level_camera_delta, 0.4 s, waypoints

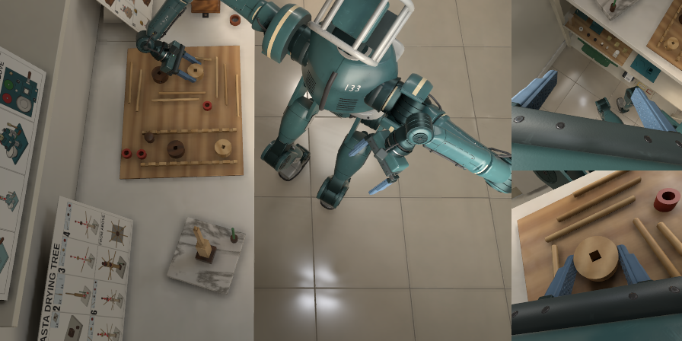R -208 1589 986, 75 64 -17, -22 1 -98, 59. L 304 1277 482, -49 85 -22, -39 1 92, 110. Base. Camera 1614, 1 94 35, 100 -1 0

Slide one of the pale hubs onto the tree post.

R500449497499500501490 L500500500500500499500 B500500500
